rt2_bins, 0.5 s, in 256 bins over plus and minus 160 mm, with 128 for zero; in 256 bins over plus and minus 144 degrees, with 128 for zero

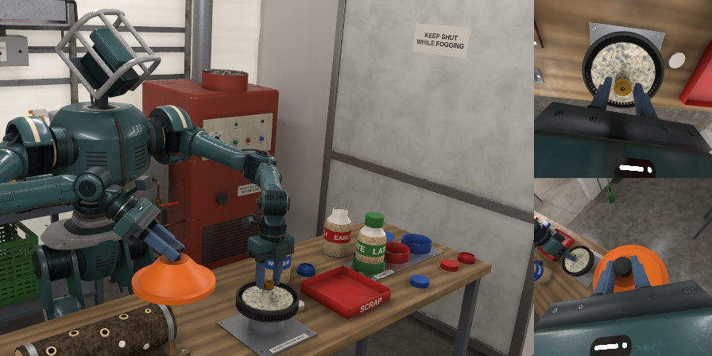R 628 -126 309, 60 54 -60, 67 -74 1, 28. L 588 173 136, 0 -1 -100, 11 99 -1, 38. Base. Camera 1520 -683 797, -71 63 -30, 65 76 6

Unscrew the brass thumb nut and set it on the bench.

0 128 128 128 128 128 128 255 128 128 128 128 128 128 254 128 128 128
